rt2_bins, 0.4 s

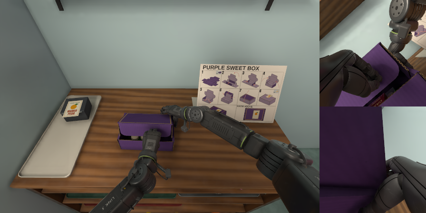R 621 -50 897, 20 25 -95, 61 72 32, 81, tips 13 -11 103, 18 83 106, 3 89 105, -10 90 102, -24 88 86. L 483 2 957, 70 -13 -70, -69 13 -71, 0, tips 13 -37 102, 21 -43 106, 3 -40 104, -10 -42 102, -23 -44 92. Base. Camera 134 -2 1498, 69 -1 -72, -1 -100 0

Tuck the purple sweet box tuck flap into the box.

0 128 128 128 128 128 128 1 128 128 128 128 128 128 128 128 128 128 128 128 128 128 128 121 128 114 128 131 128 255 128 128 128 128 128 128 128 128 128 128 128 128 128 128 128 128 128 128
